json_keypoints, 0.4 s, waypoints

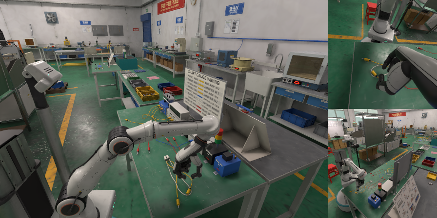R 600 81 888, 16 -28 -95, -96 17 -21, 10, tips 24 45 154, 25 89 156, 9 62 105, -14 57 93, -30 56 84. Base. Camera 453 -514 1554, 3 91 -42, 100 -3 0
{"arm": {"points": [581.4, 114.0, 1001.4, 614.3, 78.3, 890.6, 585.8, 83.5, 884.5], "thumb": [24.2, 44.7, 154.2], "index": [24.8, 89.1, 156.5], "middle": [9.0, 62.0, 105.0], "ring": [-13.7, 56.8, 93.3], "little": [-30.0, 55.6, 84.4]}, "base": [0.0, 0.0, 0.000]}

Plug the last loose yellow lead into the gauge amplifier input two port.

{"arm": {"points": [597.2, 103.4, 977.2, 612.7, 63.0, 864.3, 585.6, 74.1, 860.5], "thumb": [24.3, 44.8, 154.2], "index": [24.7, 88.7, 156.3], "middle": [8.9, 62.2, 105.4], "ring": [-13.8, 56.5, 92.9], "little": [-29.7, 55.5, 84.4]}, "base": [-0.1, 0.1, 0.000]}
